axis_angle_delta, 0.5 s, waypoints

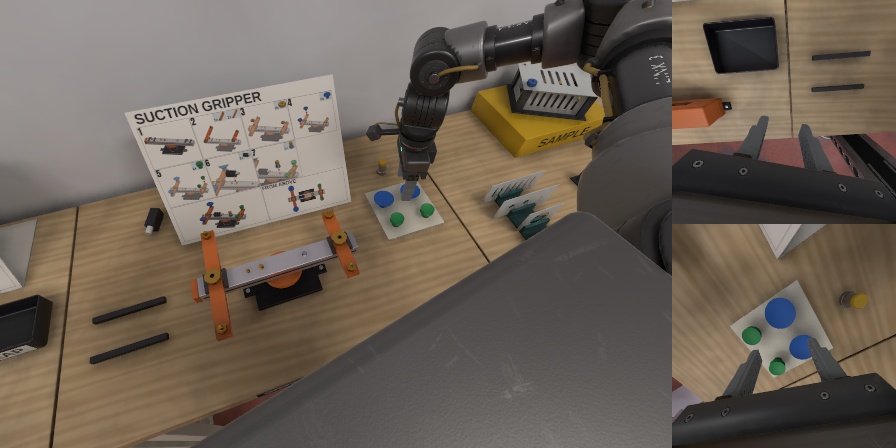R 461 -423 952, -1 0 -100, 87 -50 -1, 65. L 460 380 1057, 0 0 -100, -47 -88 0, 43. Base. Head -30 56. Camera 112 -36 1520, 48 -28 -83, -50 -86 0

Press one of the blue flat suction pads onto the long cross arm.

right position: 1.1 -3.6 -1.1; rotation: -0.41 -0.88 -0.23 0.5
left position: 0.0 0.0 0.0
base: -0.1 0.0 0.0
head: 1.0 -0.2
